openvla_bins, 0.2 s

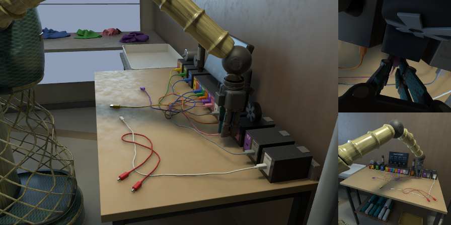R 189 56 989, -3 90 43, 22 43 -88, 16. Base. Camera 523, 2 -90 -43

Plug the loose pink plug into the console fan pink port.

134 127 129 129 129 127 0 128 128 128
